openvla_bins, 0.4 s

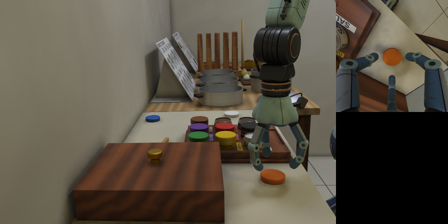R 235 106 747, 5 96 27, 4 27 -96, 69, tips 0 -43 146, 37 21 147, -37 21 147. Base. Camera 367, -6 -96 -27

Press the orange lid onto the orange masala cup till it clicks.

128 131 129 128 128 128 124 128 128 128 128 128 128 128 128 128 128 128 128
